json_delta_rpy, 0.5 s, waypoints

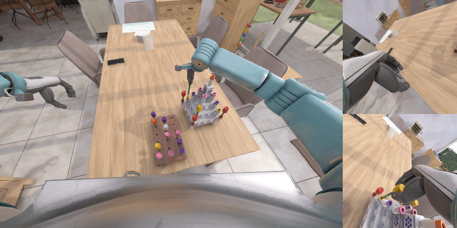R 573 -115 269, -1 0 -100, 100 -7 -1, 20, tips 17 29 124, 22 64 126, 5 65 125. L 419 401 319, 0 0 -100, -99 10 0, 41, tips 15 -19 124, 21 -75 126, 4 -75 125. Base. Head -2 57. Camera 112 -2 671, 54 -2 -84, -4 -100 0

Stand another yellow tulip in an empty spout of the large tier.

{"right": {"position": {"x": 0.1, "y": -2.4, "z": -30.9}, "rotation": {"roll": 0.5, "pitch": -2.0, "yaw": 0.0}, "grip": 0.06, "thumb": {"thumb_x": -0.1, "thumb_y": 12.8, "thumb_z": -3.5}, "index": {"index_x": -0.5, "index_y": -5.7, "index_z": -1.6}, "middle": {"middle_x": -0.6, "middle_y": -6.3, "middle_z": -2.0}}, "left": {"grip": 0.44, "thumb": {"thumb_x": 0.1, "thumb_y": 0.2, "thumb_z": 0.0}, "index": {"index_x": 0.0, "index_y": -0.6, "index_z": 0.0}, "middle": {"middle_x": 0.0, "middle_y": -0.7, "middle_z": 0.0}}, "base": {"forward": -0.1, "left": 0.2, "turn_left": 0.0}}
